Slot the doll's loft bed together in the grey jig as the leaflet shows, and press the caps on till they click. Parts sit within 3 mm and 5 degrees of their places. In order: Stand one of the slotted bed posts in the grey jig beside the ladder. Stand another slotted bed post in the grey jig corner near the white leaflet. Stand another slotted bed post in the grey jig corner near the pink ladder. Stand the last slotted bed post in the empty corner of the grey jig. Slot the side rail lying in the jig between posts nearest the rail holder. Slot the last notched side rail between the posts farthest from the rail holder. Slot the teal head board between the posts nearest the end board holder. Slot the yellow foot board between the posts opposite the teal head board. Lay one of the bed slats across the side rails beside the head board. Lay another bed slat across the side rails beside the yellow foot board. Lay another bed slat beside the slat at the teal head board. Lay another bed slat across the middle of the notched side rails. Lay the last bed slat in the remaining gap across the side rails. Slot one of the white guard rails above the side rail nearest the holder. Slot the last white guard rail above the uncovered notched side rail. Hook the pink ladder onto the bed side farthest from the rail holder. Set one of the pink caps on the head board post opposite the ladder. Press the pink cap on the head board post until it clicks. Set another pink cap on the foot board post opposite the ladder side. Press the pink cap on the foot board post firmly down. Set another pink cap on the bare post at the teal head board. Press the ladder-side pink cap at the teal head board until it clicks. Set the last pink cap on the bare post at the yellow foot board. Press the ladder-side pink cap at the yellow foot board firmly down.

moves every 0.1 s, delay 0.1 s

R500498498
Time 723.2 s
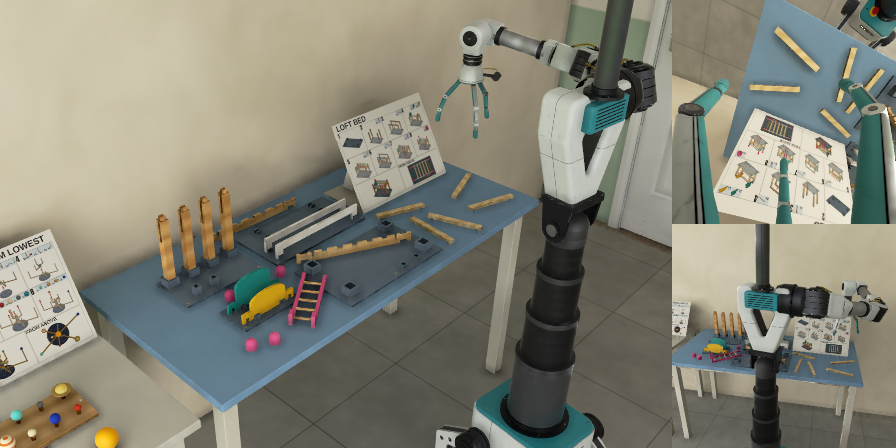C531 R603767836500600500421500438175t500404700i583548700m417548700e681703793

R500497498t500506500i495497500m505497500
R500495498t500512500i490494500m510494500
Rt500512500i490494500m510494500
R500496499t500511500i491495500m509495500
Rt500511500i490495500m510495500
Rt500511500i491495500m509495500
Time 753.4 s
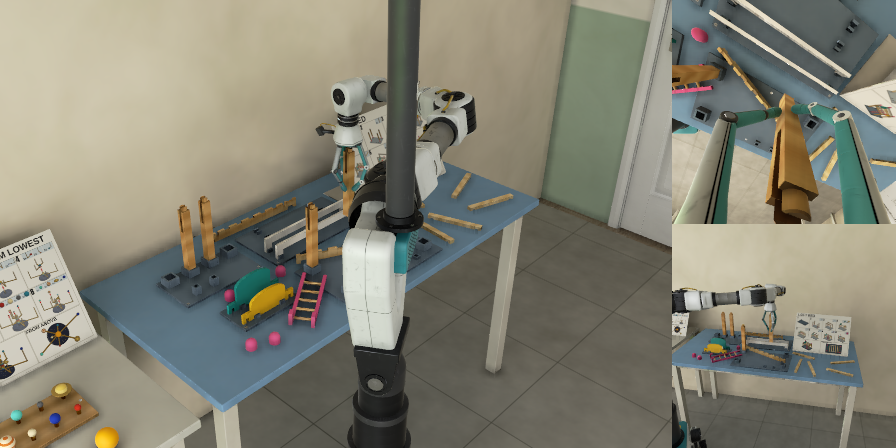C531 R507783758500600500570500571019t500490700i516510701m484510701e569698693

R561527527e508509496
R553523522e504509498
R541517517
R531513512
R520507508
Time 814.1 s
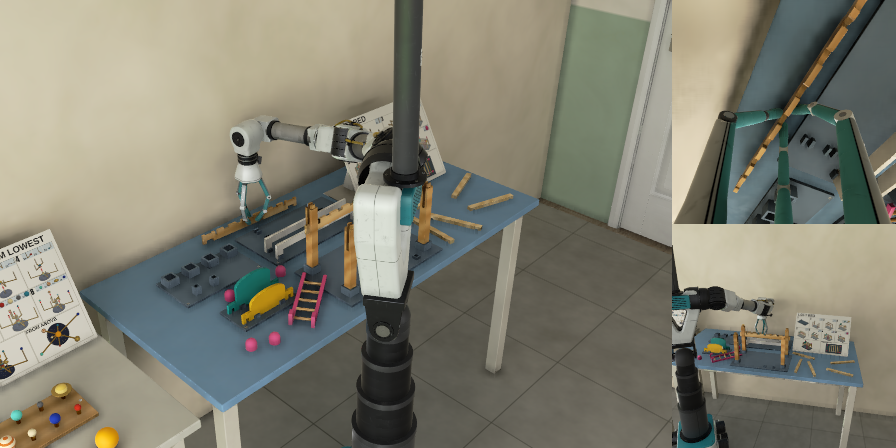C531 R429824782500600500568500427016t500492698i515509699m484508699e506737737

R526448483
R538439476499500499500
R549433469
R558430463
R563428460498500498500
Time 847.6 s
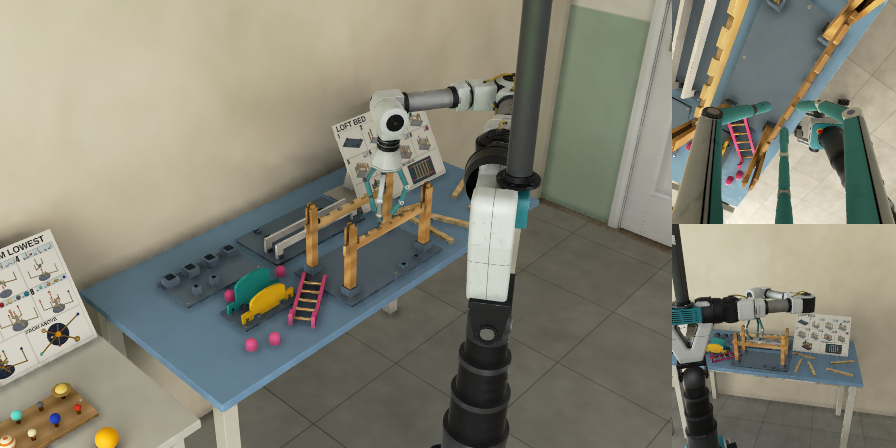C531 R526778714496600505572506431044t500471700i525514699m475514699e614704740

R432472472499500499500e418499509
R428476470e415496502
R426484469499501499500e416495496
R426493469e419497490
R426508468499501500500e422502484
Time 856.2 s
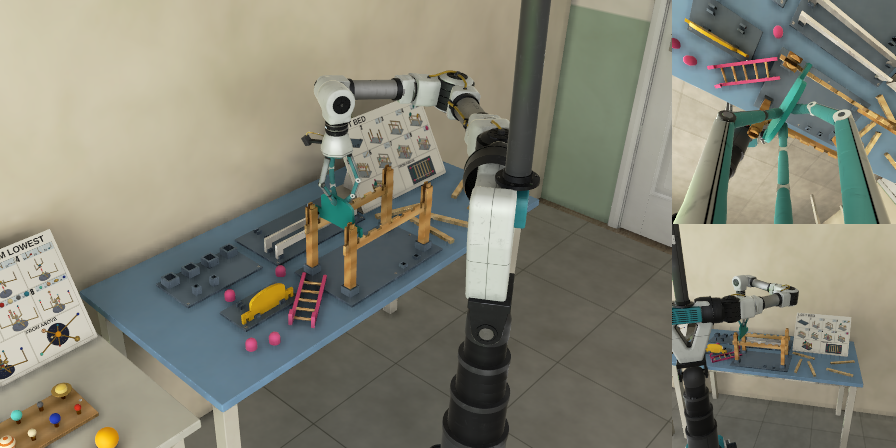C531 R496766706501600501571499571016t500491698i515508699m484508699e575703743

hold
hold
hold
R502499500498499502500
R503499501497498504500
hold
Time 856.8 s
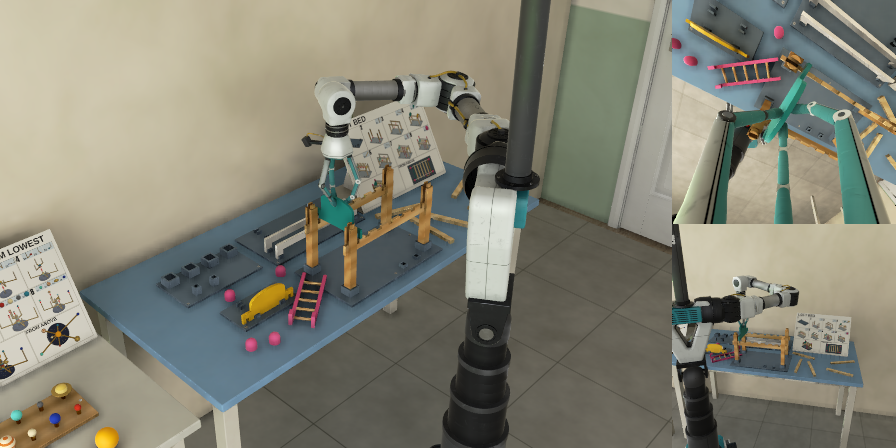C531 R496766706500600500570500571016t500491698i515508699m484508699e576703743

R503500500498499503500
R501500499499500501500
R500501498
R500502498
R501504498
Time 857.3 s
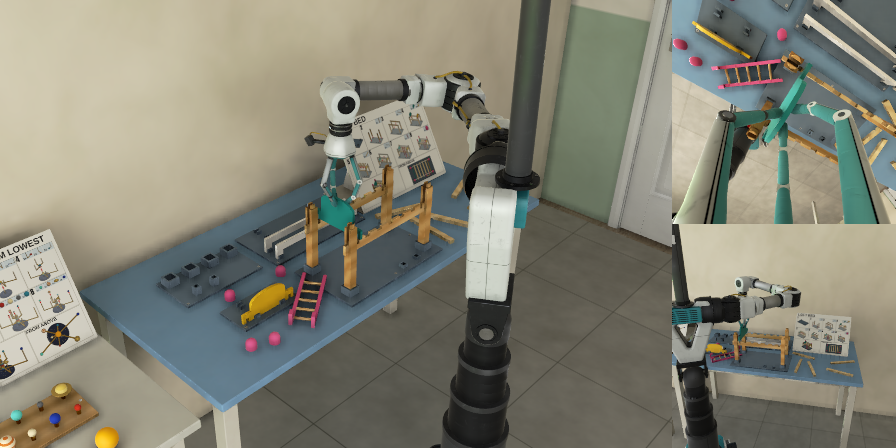C531 R497767706497600498569504572016t500491698i515508699m484508699e580704743

R501505499
R501506499
R501506499
R501506499
R501506499
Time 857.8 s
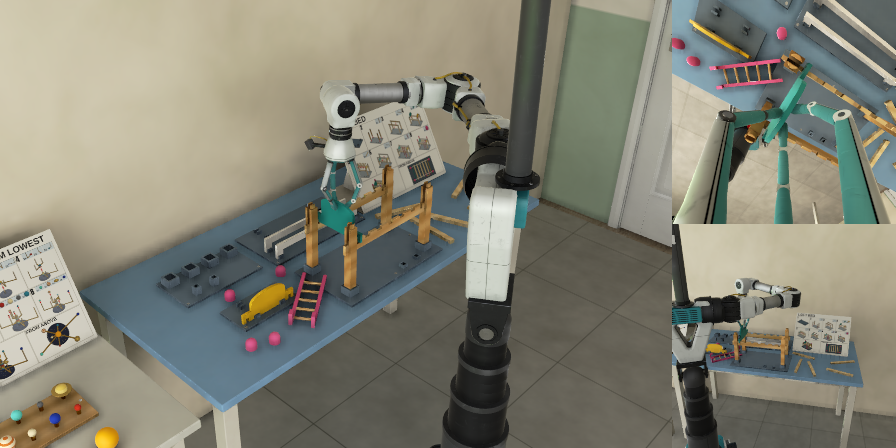C531 R497770706497600498569504572016t500491698i515508699m484508699e580704743

R500506499
R500506498
R500506498
R501506498
R501506499
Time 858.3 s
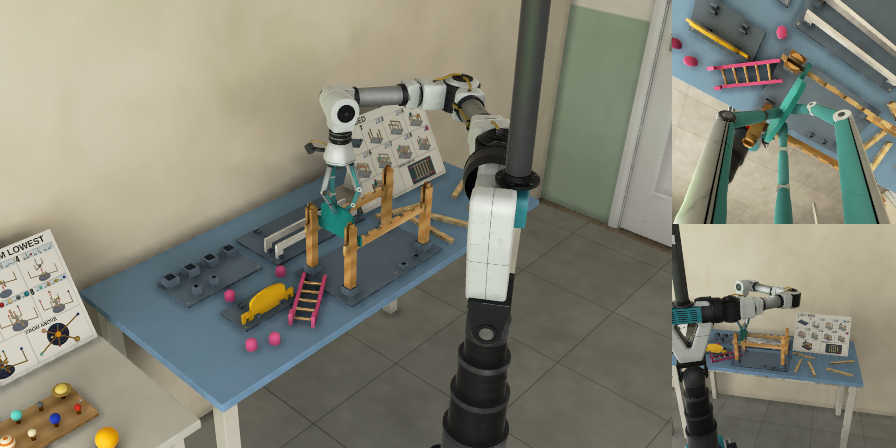C531 R497773706497600498569504572016t500491698i515508699m484508699e580705743

R501506499
R501505499
hold
R501501498
hold
hold
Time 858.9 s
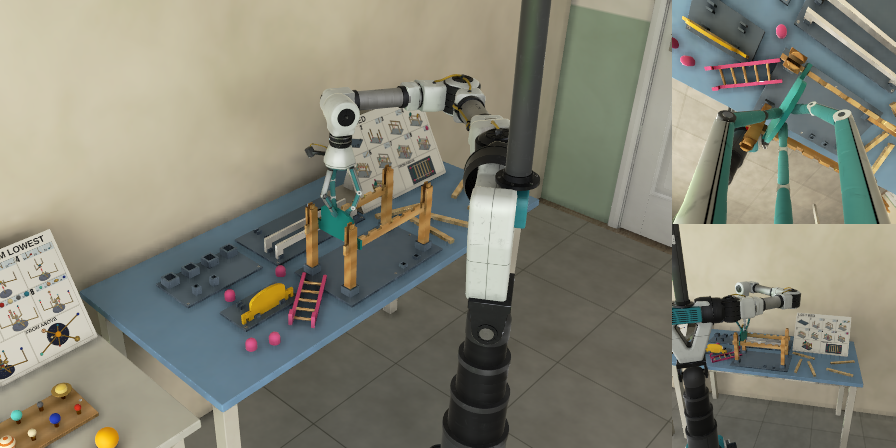C531 R497775706497600498570504572016t500491698i515508699m484507699e580706743

Rt500504499i500501500m500501500
Rt500501500i500500501m500500501
R501500499t500499500i501500500m499500500
Rt500498500i502499500m498499500
Rt500498500i503500500m497500500
R501498499t500497500i503501500m497501500
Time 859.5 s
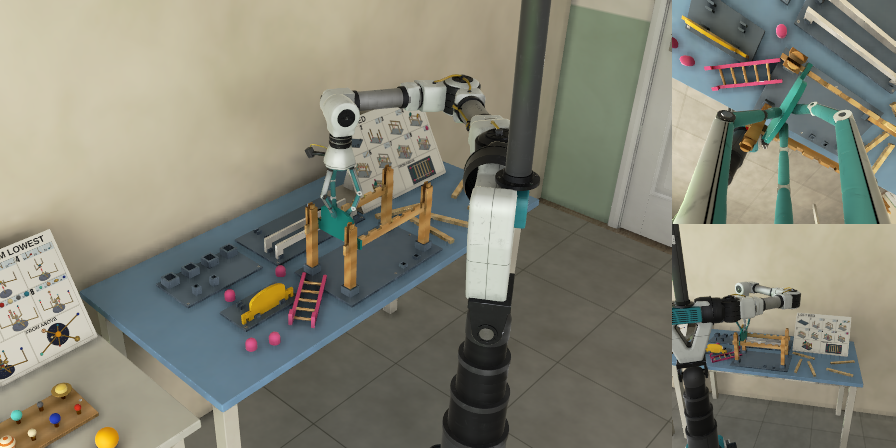C531 R497775706497600498569504572019t500489698i516509700m484509699e580706743

R500495498t500487500i507504500m493505500
R500490498t500484501i508505500m492506500
R500482498i505504500m494504500
R500476498500499500500m499501500
R497475496500496500500
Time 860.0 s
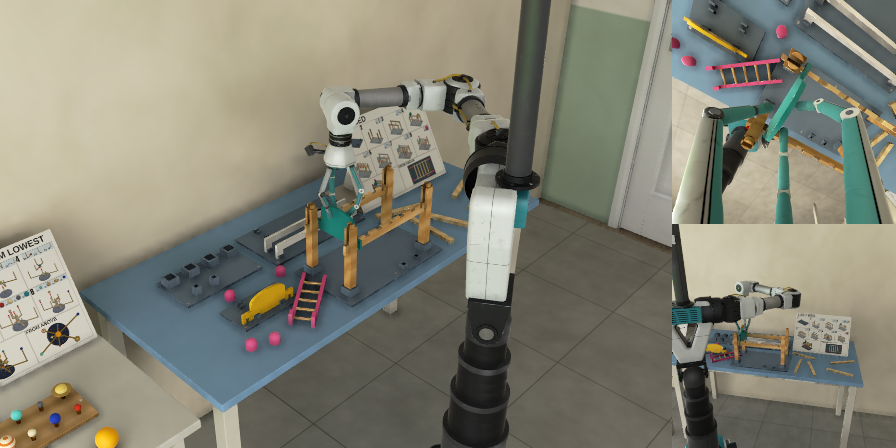C531 R497773706497600498569504572044t500473699i525514700m474514699e580705743

R492478491501491500500
R482485483501482500500e476494497
R472491475502473500500
R460499467502462500500
R452507460502454500500
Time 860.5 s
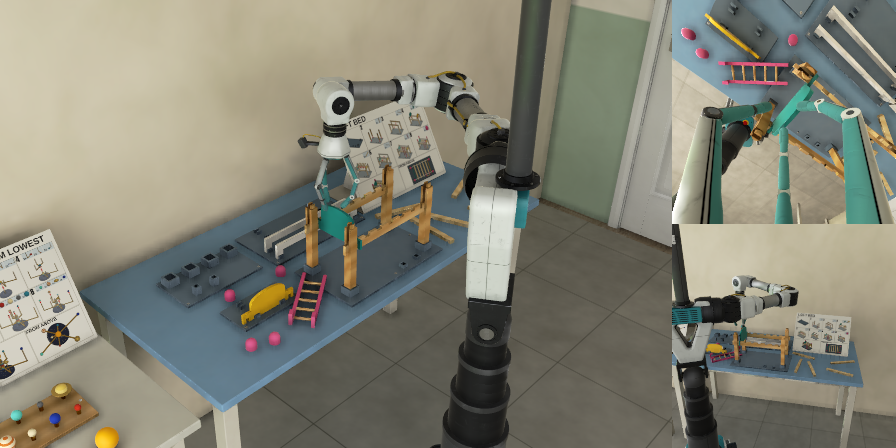C531 R492766702497600498556504583044t500472699i525514700m475514699e572703742

R445519454502447500500
R442531451502444500500e431510473
R442544451502444500500e435515470
R445553453502446500500e439520466
R452559459501452500500e449524467
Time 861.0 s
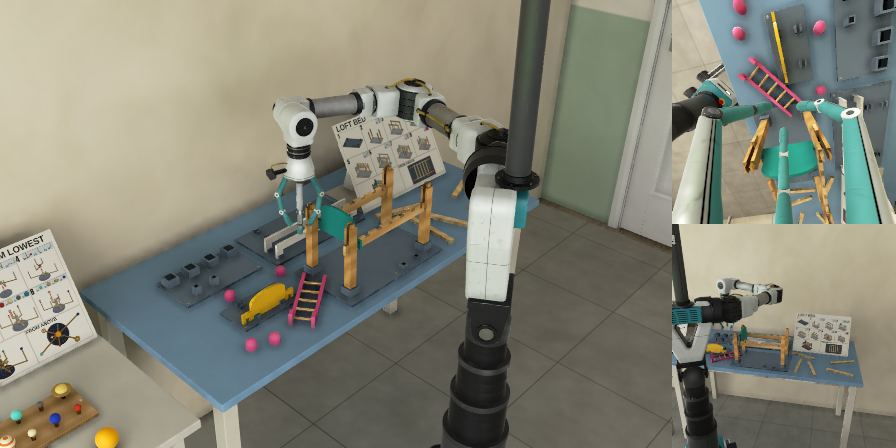C531 R469775685499600499487501599044t500472699i525514700m475514699e544706733

R459560465501459501500
R468555473500468501500
R477548479500475501500
R485537486500483501500
R491527491500490501500
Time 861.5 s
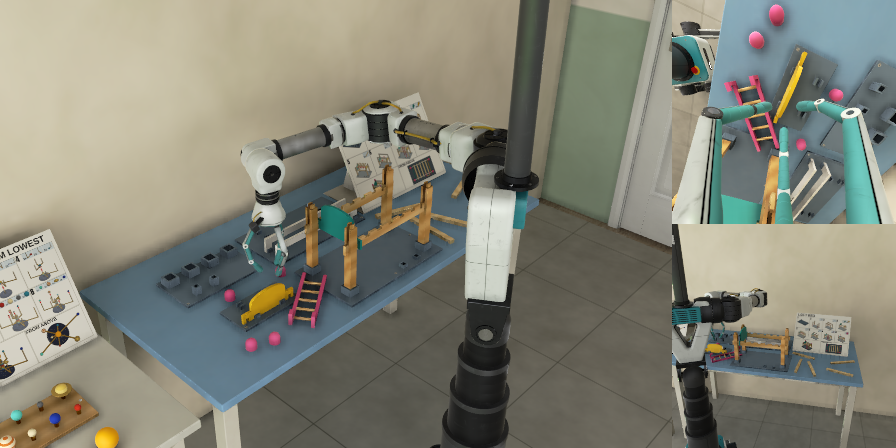C531 R453798671501600500436501577044t500472699i525514700m475514699e526715720

R496517495500495501500
R498510498
hold
R501502499
hold
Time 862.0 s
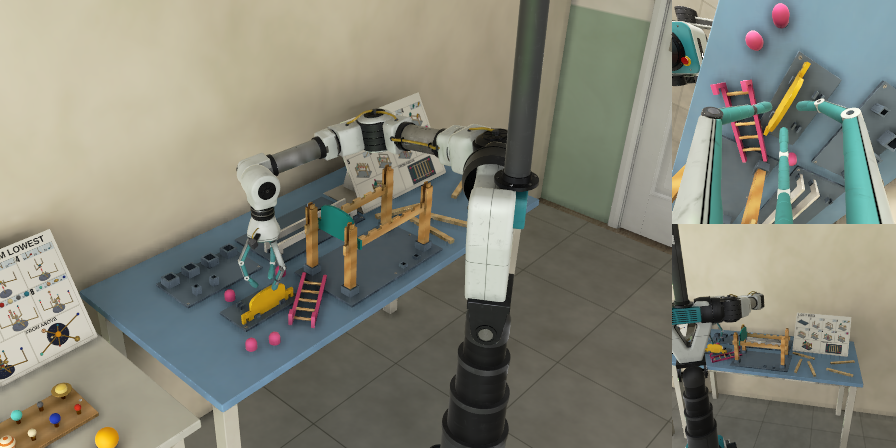C531 R450806669500600500429500570044t500472699i525514700m475514699e524719717

hold
hold
R501501499
R501505498
R501512498
R500517498
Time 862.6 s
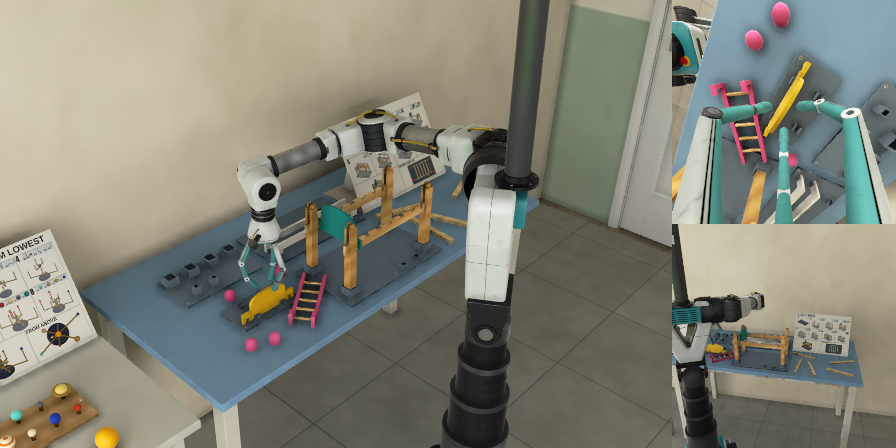C531 R450807669500600500429500570044t500472699i525514700m475514699e524720717

R500518498
R500515499
R500510498
R500505499
R501502498
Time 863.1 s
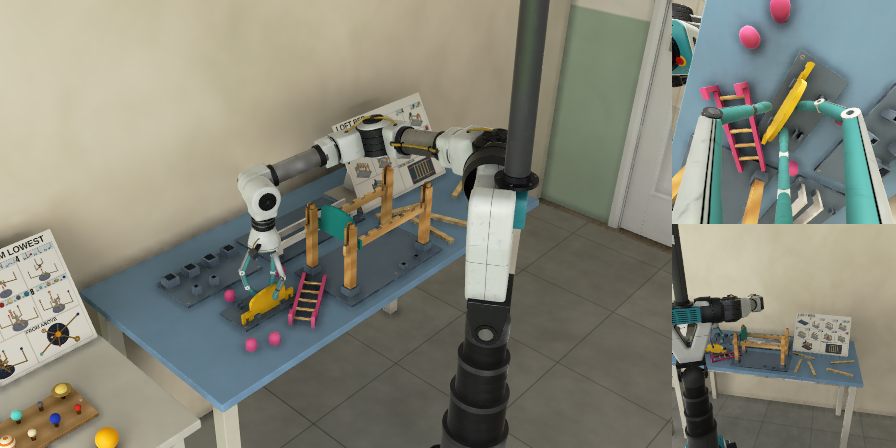C531 R450814669500600500429500570044t500472699i525514700m475514699e523723716

R501500499
hold
hold
Rt500505501i493496500m506497500
Rt500509499
Rt500510498i493496500m506497500
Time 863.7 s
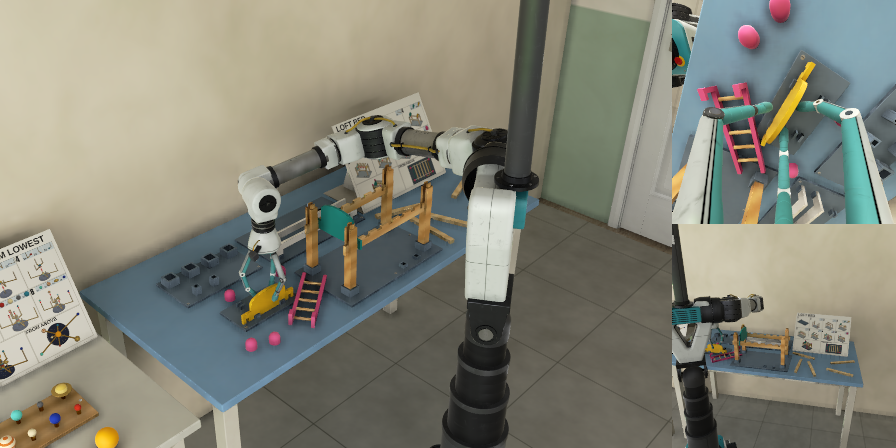C531 R450815669500600500429500570037t500475700i521512700m478512699e523723716

Rt500510498i496497500m505497500
Rt500508499
Rt500508499
Rt500508499
Rt500508498
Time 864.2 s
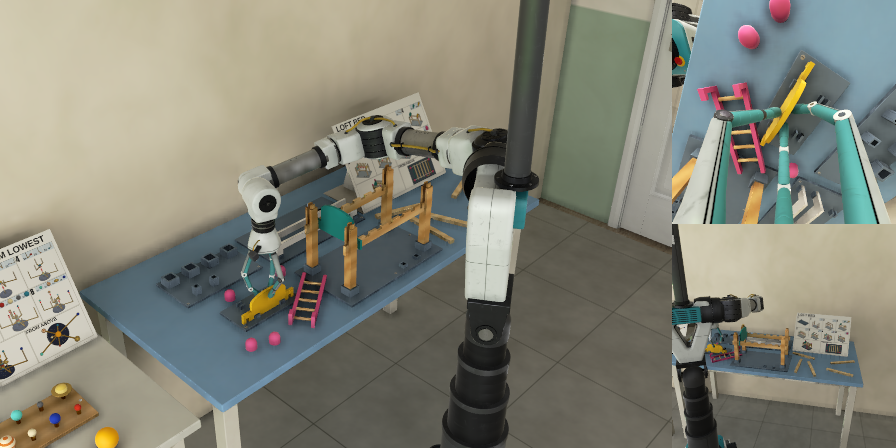C531 R450815669500600500429500570018t500490697i516509700m484509699e523723716

Rt500508498i499499499
Ri499498499m500498500
Ri499496498m501496500
Ri498494498m501494499
Ri498492498m501492499
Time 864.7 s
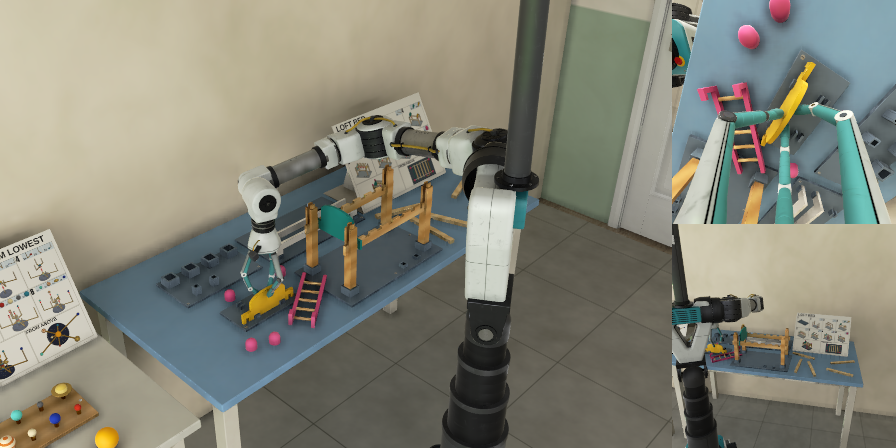C531 R450815669500600500429500570017t500494697i516511699m485511700e523723716

Ri498491499m501491499
R501497499
R501493499
R501484499
R501474498
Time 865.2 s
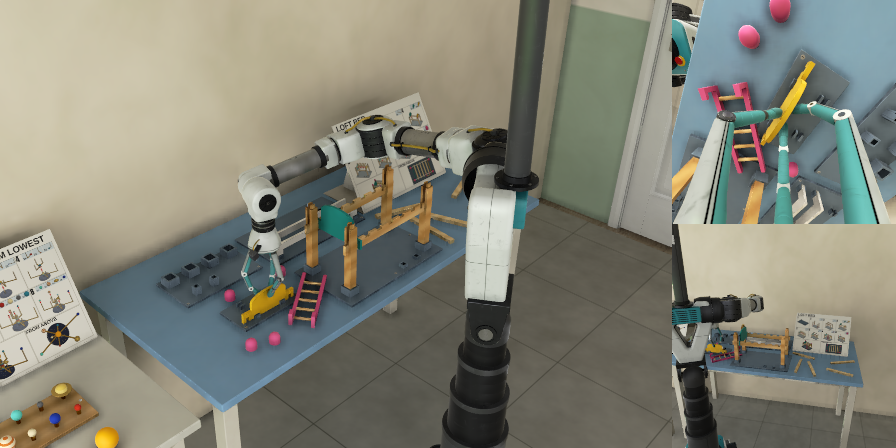C531 R450814669500600500429500570016t500491698i515508699m484508700e523723716

R500462498
R501452498
R501444499
R501439499
R503436501501501500500
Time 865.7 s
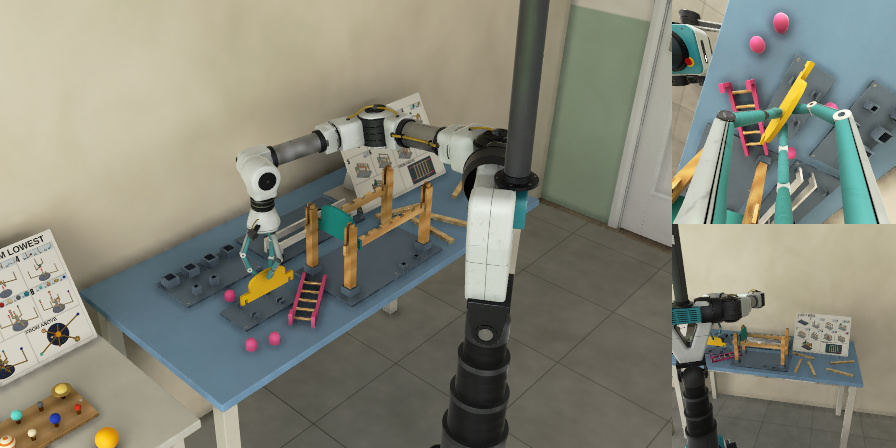C531 R450797669500600500429500570016t500491698i515508699m484508700e524717718

R507435504501503500500
R514434510501507499500
R523434518500511499500
R534436529500516499500
R544438537500520500500e544474531
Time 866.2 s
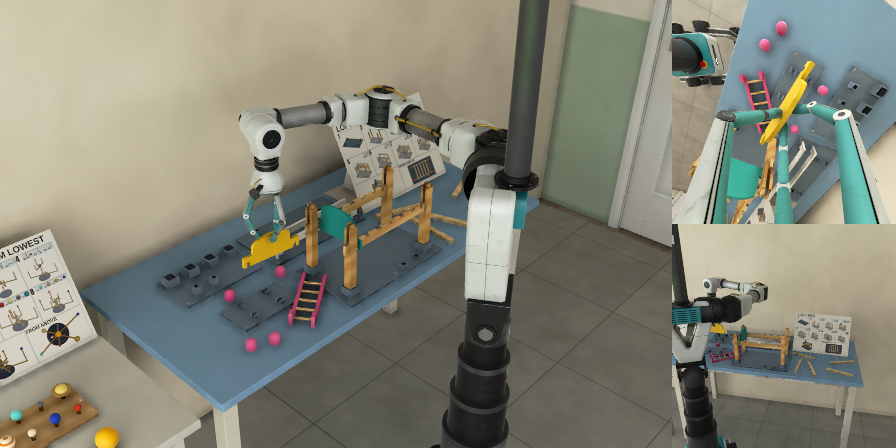C531 R455770673500600500435500576016t500491698i515508699m484508700e527705722

R551443544500524499500
R556450548501526499500
R558459550501528499500
R559468551501528499500
R560479551500529499500
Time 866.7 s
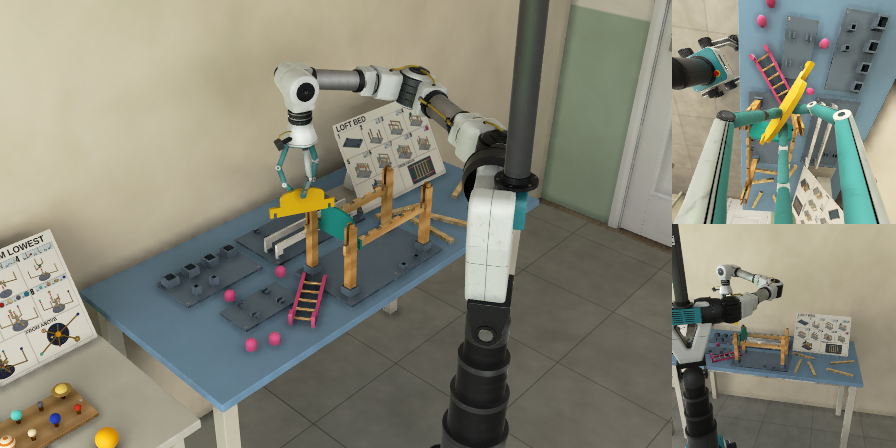C531 R476750692499600501465499594016t500491698i515508699m484508700e548696735

R560489551500529499500
R560499551501529499500
R560508551501528499500
R560517551501528499500
R559524552501528499500
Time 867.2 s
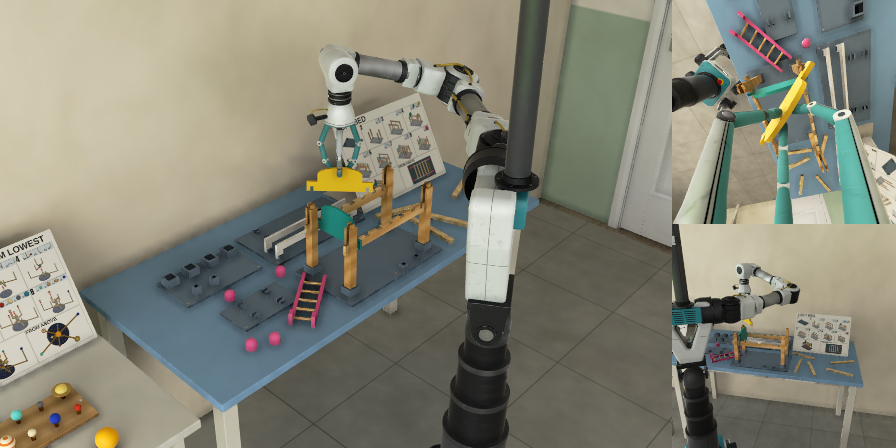C531 R500748714500600501506499600016t500491698i515508699m484508700e577699743

R559529552501528499500
R559532552501529500500
R559533550501528500500
R557532548501527500500
R552529544501524500500
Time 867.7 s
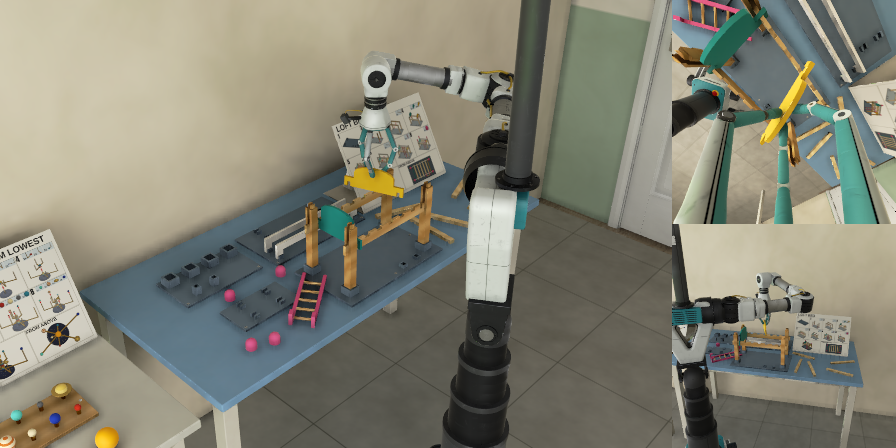C531 R525761736501600501545498589016t500491698i515508699m484508700e609703742

R545525538501521500500e547504485
R536520531501518500500e535505487
R528515524501514500500
R520511516501510500500
R513506510501506500500
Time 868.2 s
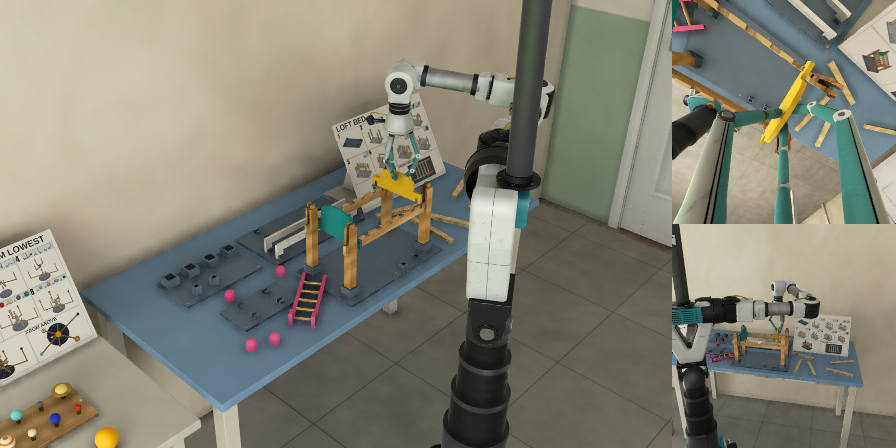C531 R541770751501600502567498574016t500491698i515508699m484508700e627705736

R507503505
hold
hold
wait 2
R502498499
R502498501499500499500
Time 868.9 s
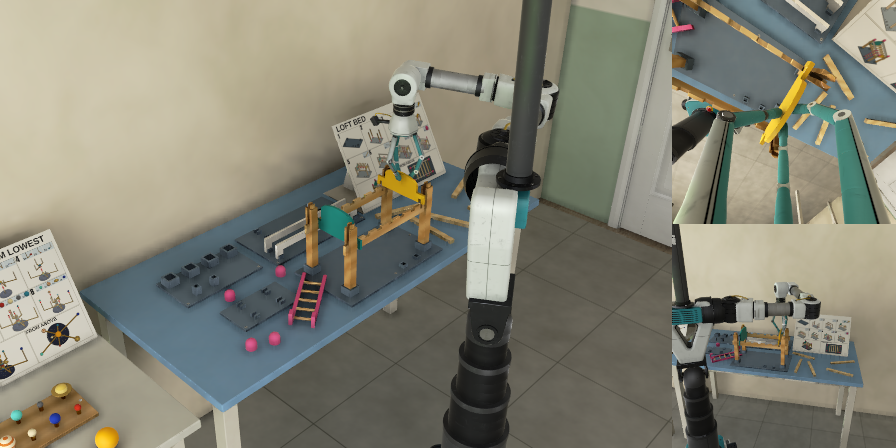C531 R544772753501600502570497571016t500491698i515508699m484508700e630705734

R502499502498499499500
hold
R501500500
R501500499
R501501498
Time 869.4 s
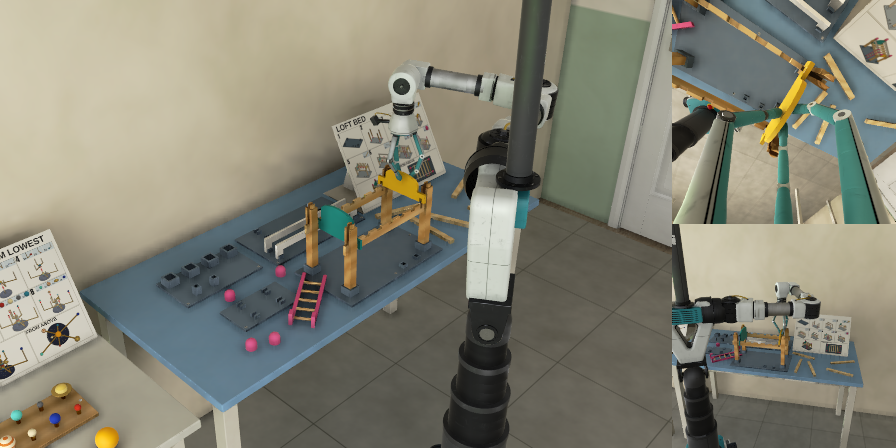C531 R544772754502600500570498572016t500491698i515508699m484508700e629705735

R501503498
R501505498
R501505499
R500506499
R500506499
